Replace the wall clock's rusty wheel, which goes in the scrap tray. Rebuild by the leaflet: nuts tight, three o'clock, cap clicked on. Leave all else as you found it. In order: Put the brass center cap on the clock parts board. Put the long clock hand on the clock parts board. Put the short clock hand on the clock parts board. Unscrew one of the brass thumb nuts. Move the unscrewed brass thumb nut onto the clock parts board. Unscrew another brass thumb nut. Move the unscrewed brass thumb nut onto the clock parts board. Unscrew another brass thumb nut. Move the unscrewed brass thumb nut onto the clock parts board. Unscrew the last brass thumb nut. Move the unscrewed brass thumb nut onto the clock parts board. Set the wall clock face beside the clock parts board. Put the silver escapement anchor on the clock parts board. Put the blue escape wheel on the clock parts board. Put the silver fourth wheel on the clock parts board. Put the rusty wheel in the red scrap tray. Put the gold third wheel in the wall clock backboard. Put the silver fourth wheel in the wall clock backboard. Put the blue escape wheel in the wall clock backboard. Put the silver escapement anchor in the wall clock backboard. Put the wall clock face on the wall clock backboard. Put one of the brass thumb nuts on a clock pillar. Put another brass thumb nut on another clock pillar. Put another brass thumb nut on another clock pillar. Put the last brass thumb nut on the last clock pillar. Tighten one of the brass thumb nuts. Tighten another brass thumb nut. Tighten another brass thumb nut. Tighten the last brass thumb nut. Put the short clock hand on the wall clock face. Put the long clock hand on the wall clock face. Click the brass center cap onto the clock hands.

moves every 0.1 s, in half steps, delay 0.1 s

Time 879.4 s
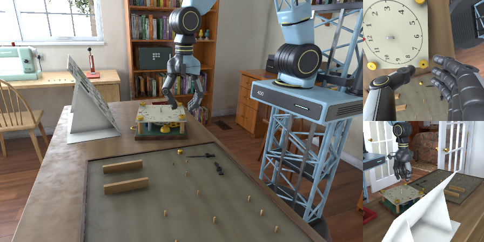C522 R502566449499600500600501500036t500469676i530529678m500529678r470529678e571414480

R498506500
hold
hold
R496516500
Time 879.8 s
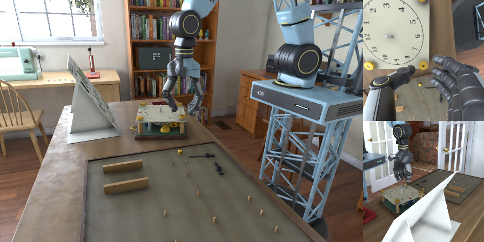C522 R502567450499600500600501501036t500469676i530529678m500529678r470529678e569415480

R498528500
R496536498
R498532498t500502500i500499500m500498500r500499500
R498520500t500505500i500495500m500495500r500495500
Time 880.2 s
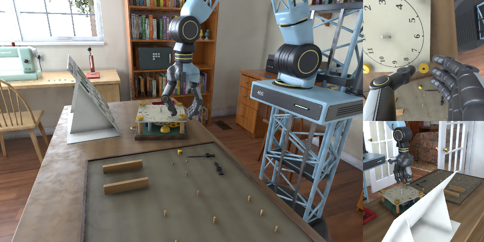C522 R502572449499600500600501501036t500469676i530529678m500529678r470529678e566416479

R498510500t500508500i500492500m500492500r500492500
Rt500505500i500490500m500495500r500490500
Rt500505500i500495500m500495500r500495500
Rt500502500i500499500m500499500r500499500
